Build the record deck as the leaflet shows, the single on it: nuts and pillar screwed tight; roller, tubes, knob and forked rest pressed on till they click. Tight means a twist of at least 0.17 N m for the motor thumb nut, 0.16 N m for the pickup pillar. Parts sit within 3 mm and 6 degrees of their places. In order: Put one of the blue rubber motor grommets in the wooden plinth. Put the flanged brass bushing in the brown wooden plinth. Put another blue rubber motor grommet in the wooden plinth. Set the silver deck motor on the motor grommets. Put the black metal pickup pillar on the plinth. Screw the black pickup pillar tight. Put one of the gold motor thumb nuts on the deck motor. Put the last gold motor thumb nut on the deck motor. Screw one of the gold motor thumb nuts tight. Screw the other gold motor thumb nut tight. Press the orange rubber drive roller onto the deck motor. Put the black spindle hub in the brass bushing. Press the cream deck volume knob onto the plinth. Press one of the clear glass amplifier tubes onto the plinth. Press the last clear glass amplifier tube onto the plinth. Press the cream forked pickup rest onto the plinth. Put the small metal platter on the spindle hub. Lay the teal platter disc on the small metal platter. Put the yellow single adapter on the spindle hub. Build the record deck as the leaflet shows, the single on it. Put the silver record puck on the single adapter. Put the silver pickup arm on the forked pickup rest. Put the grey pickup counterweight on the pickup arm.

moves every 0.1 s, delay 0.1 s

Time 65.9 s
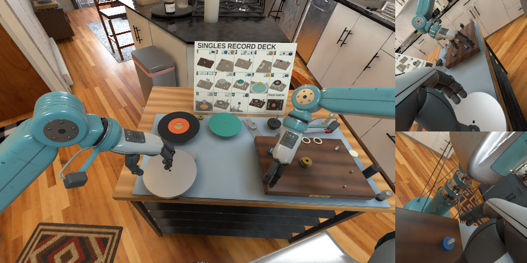C549 R560616317502600497439499421096t515487623i524604625m506606626e615540295 L471592305500600500408500462050t515485624i524420625m506421625e398574258 E482549

hold
R500496508500505500500t500508502i500497501m501497500
R499492518500510500500t500514502i500491501m501492500
R498492526501514500500t500515501i500489500m500489500
R498495531501517500500t500511500m500489500
R498497533501519500500t500509500i500497498m500488500e494498507
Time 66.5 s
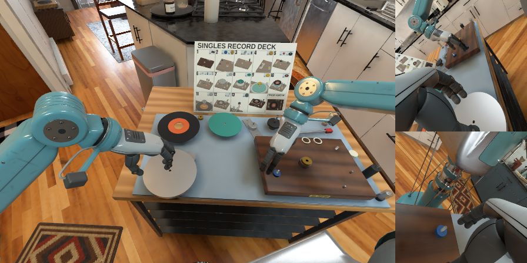C549 R559613328501600497425499434074t515504625i524591626m506595625e614539296 L471592305500600500408500462050t515485624i524420625m506421625e398574258 E482549

R498498534501520500500t500511500i500494499m500488500e493498508
R498499534501519500500t500505500i500489500m500488500e492499509
R499501533501519500500t500503500i500489500m500495500
R498501533501519500500t500502500i500495500m500496500
R498501533501519500500i500497500
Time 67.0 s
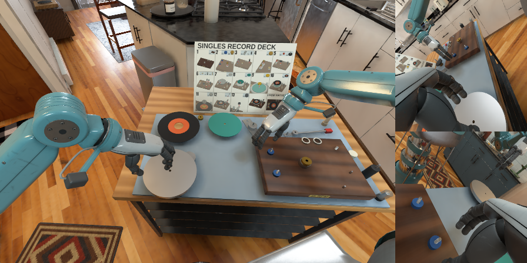C549 R558613346500600498406499465053t515512625i524580626m506581626e610540301 L471592305500600500408500462050t515485624i524420625m506421625e398575258 E482549

R498502534501519500500t500503500
R498503534501519500500i500497500m500498500
R498504533502519500500t500501500i500499500m500499500
R498505533502519500500
R498507533501518500500e485502511
